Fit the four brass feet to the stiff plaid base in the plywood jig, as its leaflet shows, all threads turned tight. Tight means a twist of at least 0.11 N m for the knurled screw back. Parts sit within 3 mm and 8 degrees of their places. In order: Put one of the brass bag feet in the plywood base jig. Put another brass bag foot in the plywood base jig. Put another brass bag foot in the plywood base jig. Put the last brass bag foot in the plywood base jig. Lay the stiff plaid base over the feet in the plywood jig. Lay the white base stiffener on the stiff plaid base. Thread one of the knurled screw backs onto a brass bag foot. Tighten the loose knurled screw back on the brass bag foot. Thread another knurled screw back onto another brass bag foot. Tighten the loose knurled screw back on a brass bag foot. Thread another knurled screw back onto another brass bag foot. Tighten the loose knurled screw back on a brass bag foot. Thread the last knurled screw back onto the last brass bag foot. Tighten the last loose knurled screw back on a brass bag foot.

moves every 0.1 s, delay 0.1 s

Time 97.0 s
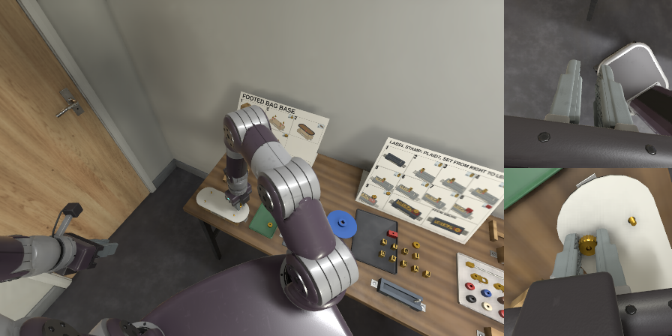C552 R486709361500600500426500433019e496585342 L405650300514591538594500466018e425538255 E477553

R501500499500454500500
R500500500500445501500
R500499500500445501500
R501499499500446500500
R501499499500445500500
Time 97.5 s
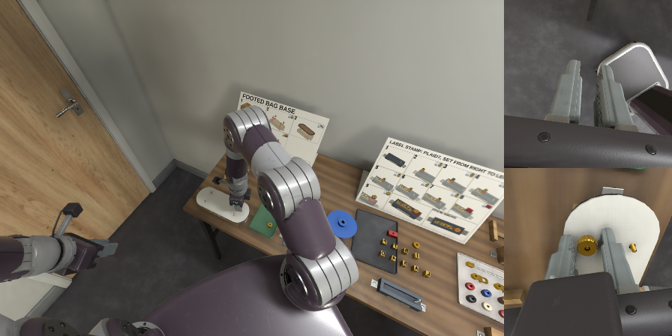C552 R486709361500600500501500400029e495585342 L405650300514591538594500466018e425538255 E477553

R500499499499445500500
R500499500499446500500
R501499500500446501500
R501499500500445501500
R501499499500445500500
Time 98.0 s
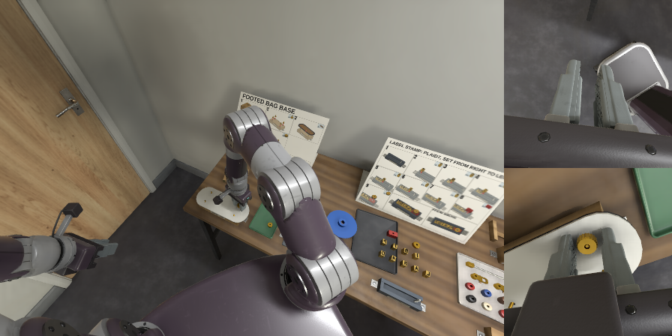C552 R486709361500600500586500449029e496585342 L405650300514591538594500466018e425538255 E477553

R500500499500445500500
R500500499500446500500
R501499500500446500500
R501499500500445500500
R501499500500445500500
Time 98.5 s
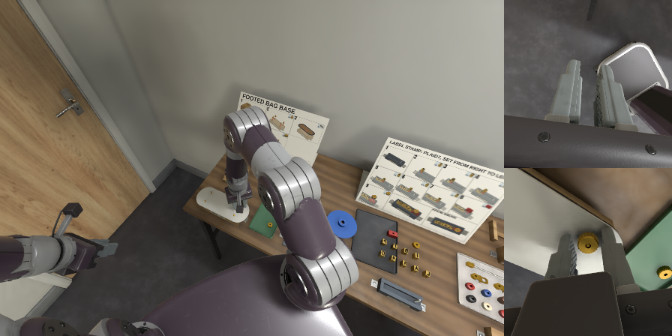C552 R486709361500600500588500548029e496585342 L405650300514591538594500466018e425538255 E477553

R500499499500445500500
R500499499500446500500
R501499499500446500500
R501499500500445500500
R501500500500445500500
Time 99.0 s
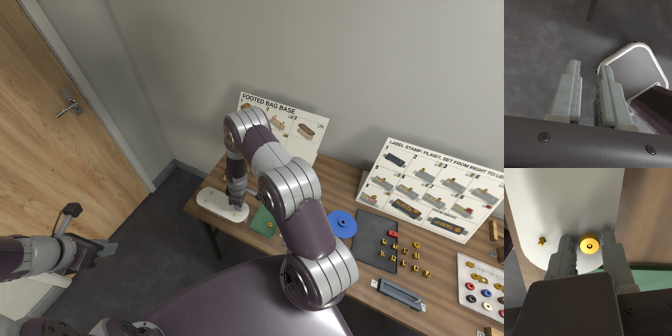C552 R486709361500600500505500600029e496585342 L405650300514591538594500466018e425538255 E477553

R500500499500446500500
R500499499500446500500
R501499499500445500500
R501499499499445500500
R501499500499446501500
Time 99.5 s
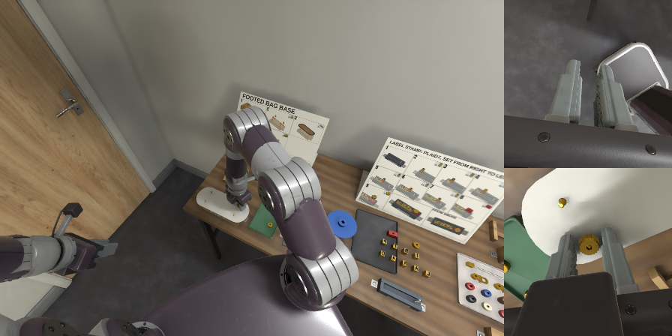C552 R486709361500600500417500555029e495586342 L405650300514591538594500466018e425538255 E477553

R501499500500446501500
R501499499500449501500
R500499499500468500500
R500500499500488500500
R501500499
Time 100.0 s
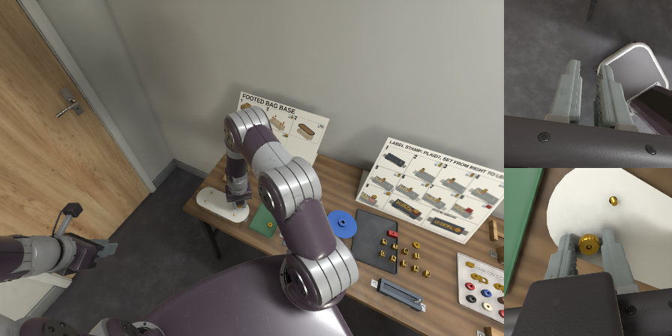C552 R486709361500600500402500479029e495586342 L405650300514591538594500466018e425538255 E477553

hold
R501499500501505500485
R501499499501523500500
R501499499500543500500
R501500499500553500500
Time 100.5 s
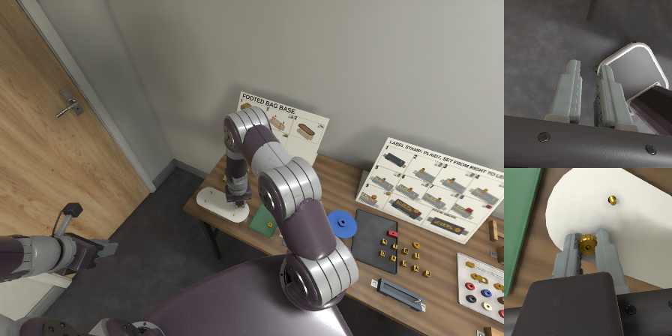C552 R486709361500600500400500502019e496586342 L405650300514591538594500466018e425538255 E477553

R501500498500555500500
R501499498500555500500
R501499498500555499500
R501499498499555499500
R501499498499554500500
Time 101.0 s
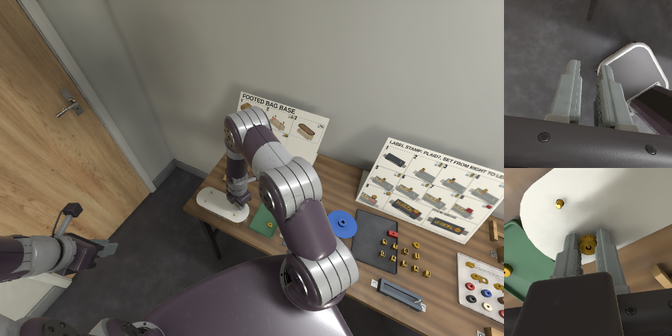C553 R486709361500600501450499587019e496586341 L405650300514591538594500466018e425538255 E477553

R502500498500554500500
R501500498500555500500
R501500498499555500500
R501500498499555500500
R501500497499555499500
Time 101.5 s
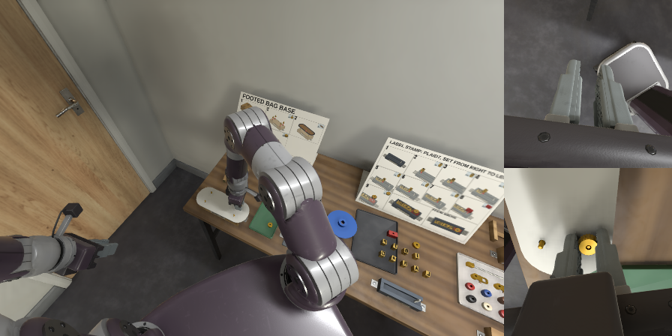C552 R486709361499600501548500587019e496586341 L405650300514591538594500466018e425538255 E477553

R501500497499554499500
R501500497499554500500
R500500498500555500500e498500504 Le500501501
R500500498500555500500
R500500498500555500500
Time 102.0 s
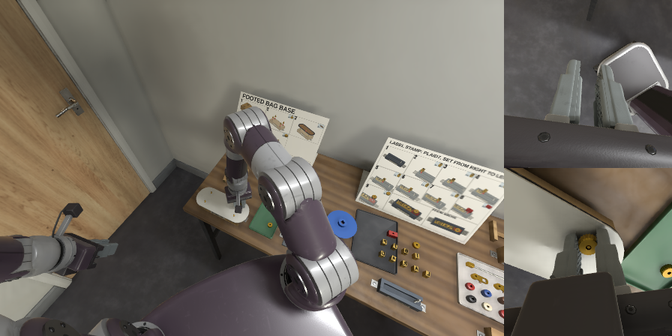C553 R486710361500600501600500504019e495586342 L405650300514591538594500466018e425538255 E477553

R500500498499554500500
R500500498499554500500
R500500498500555500500
R500500498500555500500
R500500499500555500500
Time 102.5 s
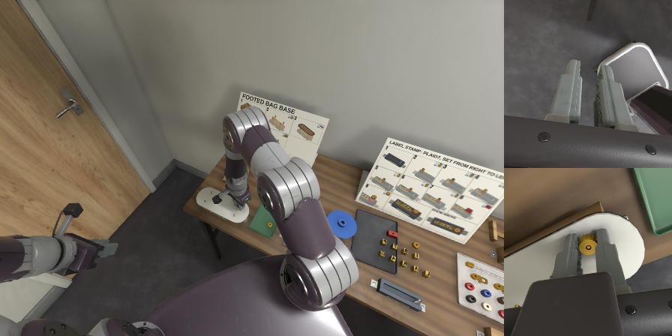C552 R486710361501600500555500416019e495586342 L405650300514591538594500466018e425538255 E477553

R500500499500555500500
R500500499501554500500
R500500499501554500500
R501500499500555500500
R501500499500551500500
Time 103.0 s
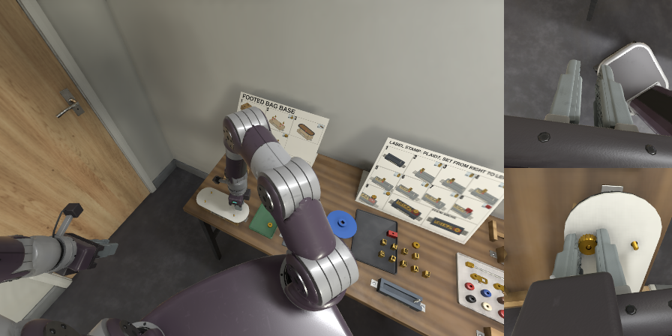C552 R486710362500600500457500410019e495586342 L405650300514591538594500466018e425538255 E477553

R501500499500532500500
hold
hold
R501500499500500500500
hold
R500500499500496500510
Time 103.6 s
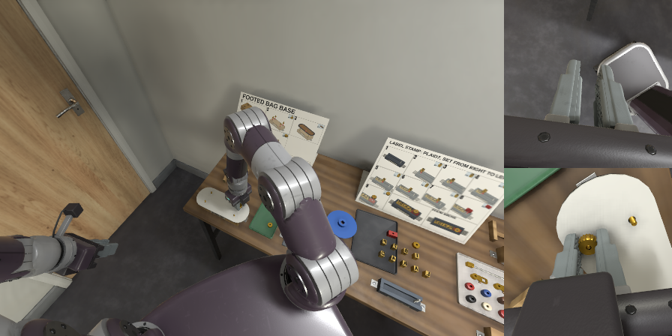C552 R486710362500600500426500433019e496586342 L405650300514591538594500466018e425538255 E477553

R501500499500477500500
R501500499500457500500
R500499500500447500500
R500499500500445500500
R501499499499445500500
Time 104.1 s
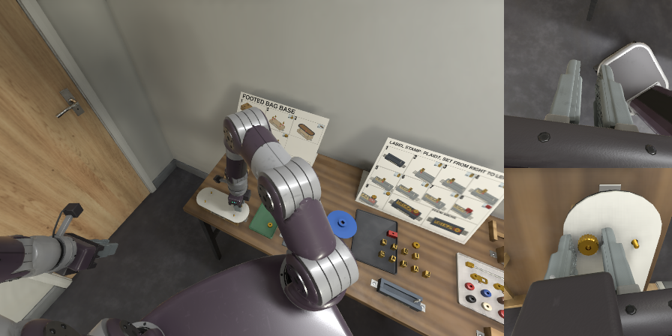C552 R486710361500600500491500400029e495586342 L405650300514591538594500466018e425538255 E477553

R501499499499445500500
R501499500500445501500
R500499500500446501500
R501499499500446500500
R501499499500445500500
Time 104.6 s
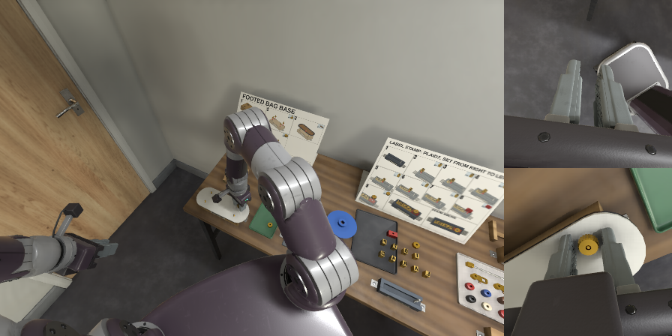C552 R486710361500600500580500441029e495586342 L405650300514591538594500466018e425538255 E477553

R500500499500445500500
R500500499500445500500
R501499499499445500500
R501499499499446500500
R501499499500446500500
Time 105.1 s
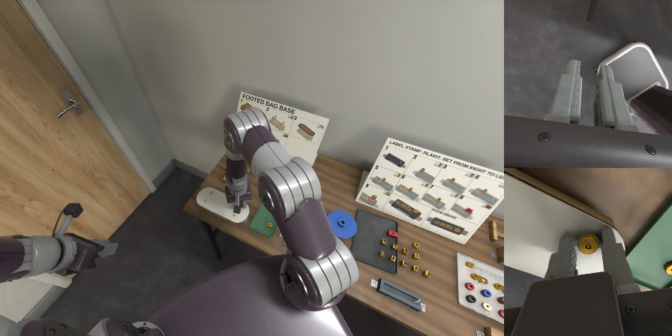C552 R486710361500600500592500539029e495586342 L405650300514591538594500466018e425538255 E477553

R501499499500445501500
R501499500500445501500
R501500500500445500500
R500499499500445500500
R500499499500445500500
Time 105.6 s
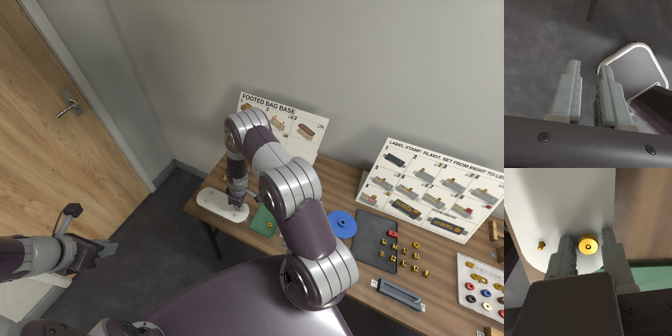C552 R486710361500600500514500599029e496586342 L405650300514591538594500466018e425538255 E477553

R501499499500445500500
R501499499500445500500
R501499499500446500500
R501500499500446501500
R501500499500445501500
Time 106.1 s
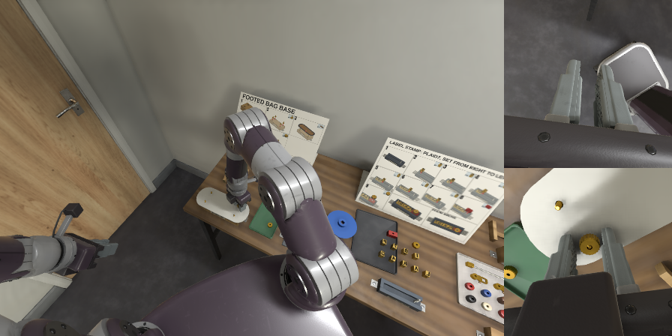C552 R486710361500600500423500563029e496586342 L405650300514591538594500466018e425538255 E477553

R501499499500449500500e498499503 Le500501500
R500499499500468500500
hold
hold
R501499500500500500500
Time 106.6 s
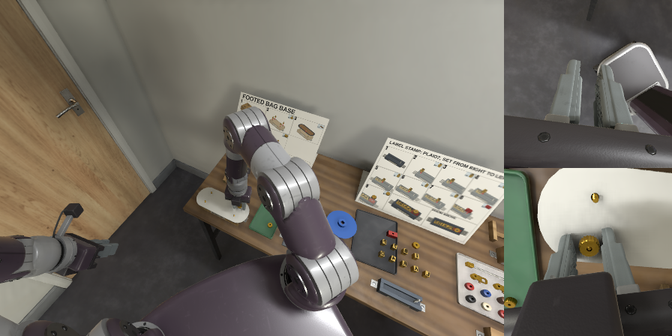C552 R486710361500600500402500519029e495586342 L405651300514591538594500466018e426539255 E477553

hold
R501499499500504500471
R500499499501523500500
R500499499501543500500
R501500499500553500500
R501500499500555500500
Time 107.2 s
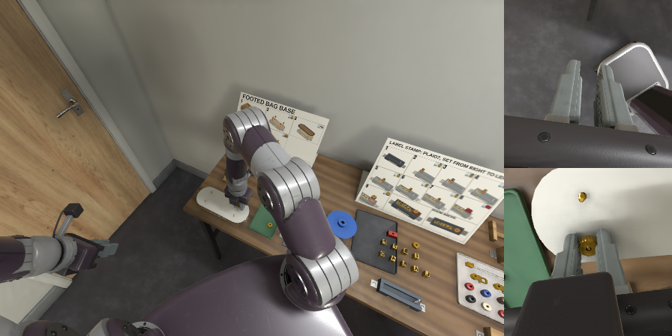C552 R486710361500600500419500558020e495586342 L405651300514591538594500466018e426539255 E477553

R501500499500555500500
R501500499500555500500
R502500499500555500500
R502500498500555499500
R502500498500555499500
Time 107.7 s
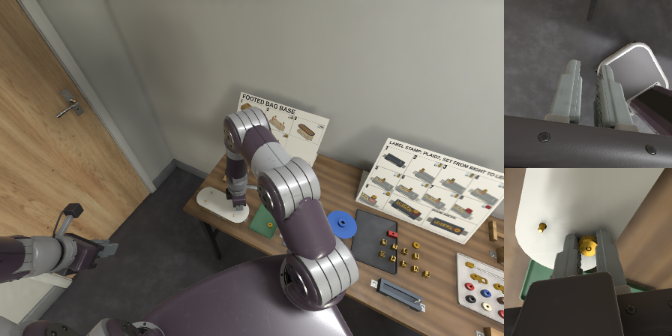C552 R486710361499600500509500600020e496586342 L405651300514591538594500466018e426539255 E477553

R502500498500555499500
R502500498500555500500
R502500498500553500500
R501500498500546499500
R501500497500539499500
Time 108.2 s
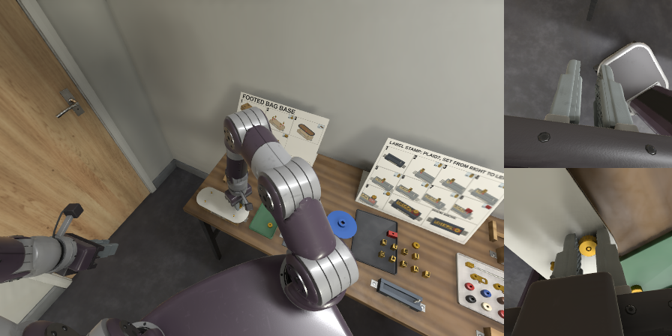C553 R486710362500600500589500546020e495586342 L405651300514591538594500466018e426539255 E477553

R501500497500536500500
R501500497499535500500
R501500497499535500500
R501500497500533500500
R501500498500525500500
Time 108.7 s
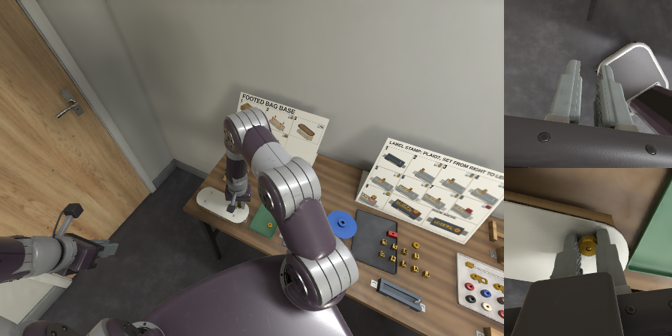C553 R486710361500600500598500481020e495586342 L405651300514591538594500466018e426539255 E477553

R501499499500517500500
R501499499500513500500
R501499500500498500500
hold
hold
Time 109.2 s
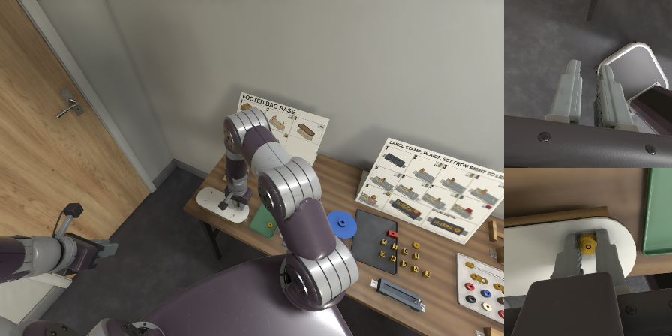C552 R486710361500600500593500464019e496586342 L405651300514591538594500466018e426539255 E477553

hold
hold
R501499499500508500500
R501499499500515500500
R501499499500512500500
hold
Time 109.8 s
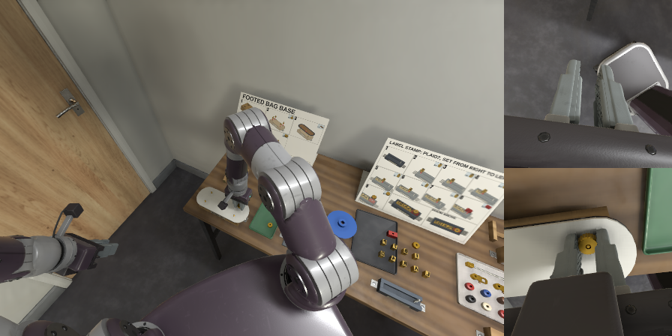C552 R486710361500600500588500453019e496586342 L405651300514591538594500466018e426539255 E477553

hold
R501499499500501500511
hold
hold
hold
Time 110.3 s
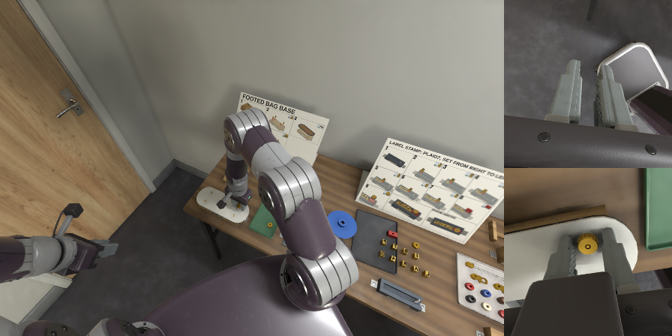C552 R486710361500600500587500451030e496586342 L405651300514591538594500466018e426539255 E477553

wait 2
R501498499500499500500
R503490498500494500500
R508482496500487500500
R519483489500472500500
R531490482500458500500
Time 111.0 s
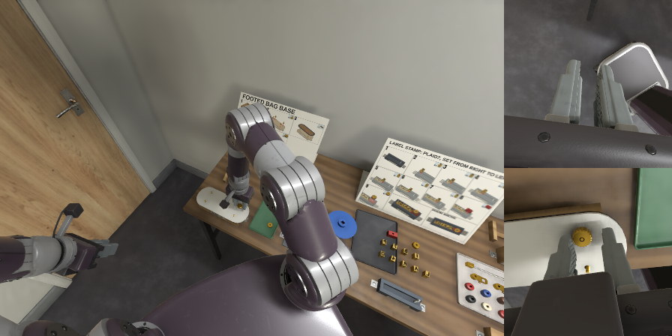C552 R490705359500600500596500471030e499581340 L405651300514591538594500466018e426539255 E477553

R537495480500452500500
R538498480500451500500
R538500479499451500500
R536502479499451500500e524500506
R532508483499453500500e522507507
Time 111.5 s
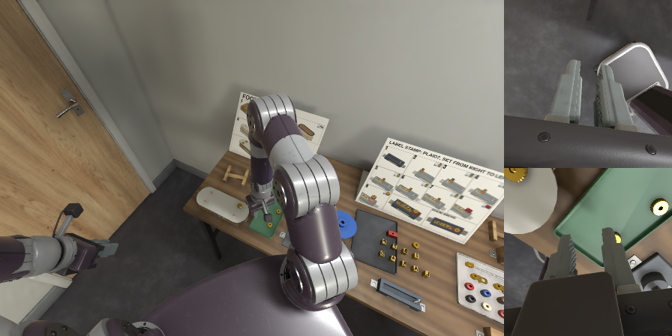C552 R509704348499600500581501558030e511577343 L405651300514591538594500466018e425539255 E477553

R527515486500456499500
R516517491500466499500
R506515496500478500500
R500509499500489500500
hold
